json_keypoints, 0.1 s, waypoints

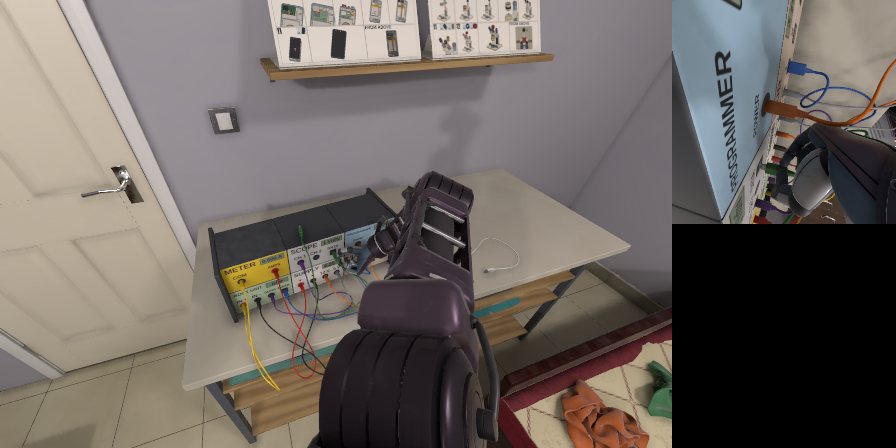R 301 -576 936, 95 32 -9, -11 7 -99, 0, tips 14 30 91, 16 46 92, 5 38 53, -9 35 47, -18 35 43. Base. Head -66 39. Camera 84 -83 1504, 31 -71 -63, -92 -40 0
{"arm": {"points": [187.3, -614.3, 946.7, 301.9, -577.2, 946.2, 299.6, -575.8, 926.4], "thumb": [13.5, 30.4, 90.8], "index": [15.8, 46.4, 92.3], "middle": [5.4, 37.5, 53.1], "ring": [-8.7, 35.4, 46.8], "little": [-18.2, 35.2, 42.8]}, "base": [0.0, 0.0, 0.000], "head": [-1.159, 0.681]}

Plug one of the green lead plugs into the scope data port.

{"arm": {"points": [188.3, -614.8, 947.4, 303.0, -578.2, 946.5, 300.7, -576.9, 926.7], "thumb": [17.7, 50.0, 77.9], "index": [19.5, 28.3, 78.6], "ring": [-8.0, 34.7, 47.4], "little": [-17.9, 35.2, 42.7]}, "base": [-0.4, -0.3, 0.001], "head": [-1.156, 0.682]}
